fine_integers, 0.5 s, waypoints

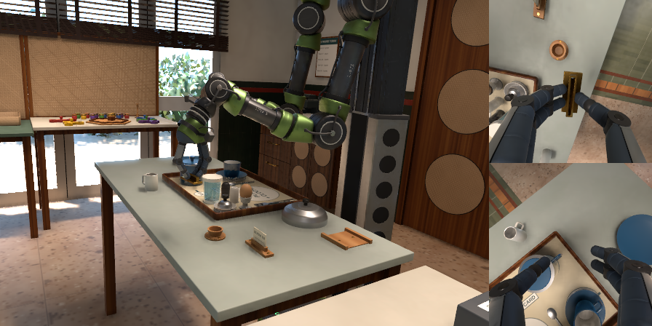R 535 -339 206, 42 -11 -90, -26 -97 0, 61, tips 0 -39 145, 12 38 147, -12 38 146. L 555 248 175, 1 0 -100, 88 47 1, 11, tips 0 14 145, 12 -14 147, -12 -14 147. Base. Camera 611 1277 448, -19 -96 -23, -98 18 5
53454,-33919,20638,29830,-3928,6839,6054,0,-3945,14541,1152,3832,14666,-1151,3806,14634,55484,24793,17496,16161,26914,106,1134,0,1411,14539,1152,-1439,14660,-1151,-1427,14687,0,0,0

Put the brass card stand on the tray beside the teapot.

53458,-33941,20637,29832,-3927,6844,6104,0,-4004,14545,1151,3868,14669,-1151,3892,14639,49453,5426,20075,17137,26326,17,0,0,531,14242,1152,-792,14425,-1151,-783,14446,-16,4,0
